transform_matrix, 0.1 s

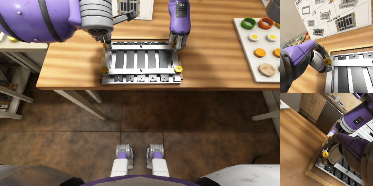R 486 -138 52, -1 0 -100, -100 -7 1, 34, tips 15 22 124, 23 71 126, 6 71 125, -9 40 65. L 484 127 52, 1 -1 -100, -88 -48 0, 34, tips 15 -23 125, 23 -71 125, 6 -71 126, -10 -40 66. Base. Head 0 69. Camera 132 0 434, 36 0 -93, 0 -100 0
right matrix: 0.065 -0.998 -0.006 0.486 -0.998 -0.065 0.004 -0.138 -0.004 0.005 -1.000 0.052; gripper: 0.034; thumb: 0.015 0.022 0.124; index: 0.023 0.071 0.126; middle: 0.006 0.071 0.125; ring: -0.009 0.040 0.065
left matrix: 0.482 -0.876 0.006 0.484 -0.876 -0.482 -0.007 0.127 0.009 -0.002 -1.000 0.052; gripper: 0.034; thumb: 0.015 -0.023 0.125; index: 0.023 -0.071 0.125; middle: 0.006 -0.071 0.126; ring: -0.010 -0.040 0.066
base: 0.000 0.000 0.000
head: -0.001 1.200

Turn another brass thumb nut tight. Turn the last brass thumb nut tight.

right matrix: 0.061 -0.998 -0.002 0.486 -0.998 -0.061 0.000 -0.138 0.000 0.002 -1.000 0.052; middle: 0.006 0.072 0.125; ring: -0.009 0.040 0.066
left matrix: 0.483 -0.876 -0.001 0.484 -0.876 -0.483 0.002 0.127 -0.002 0.000 -1.000 0.052; middle: 0.006 -0.071 0.125; ring: -0.010 -0.041 0.065
